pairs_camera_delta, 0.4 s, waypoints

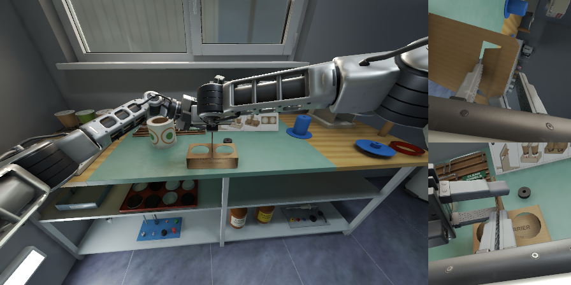R -7 -71 500, -2 5 100, 100 -1 2, 3. L -10 -83 536, 91 20 35, 35 -83 -44, 50. Base. Head 4 32. Camera 1208, 0 -85 -53

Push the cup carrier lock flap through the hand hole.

R: position x=-4 y=+1 z=+0 rotation rx=-0.2 ry=-0.1 rz=-0.1 grip=-3 | L: position x=+3 y=+0 z=-1 rotation rx=+0.6 ry=+2.0 rz=-3.3 grip=-3 | base forward=+0 left=+0 turn_left=+0.0
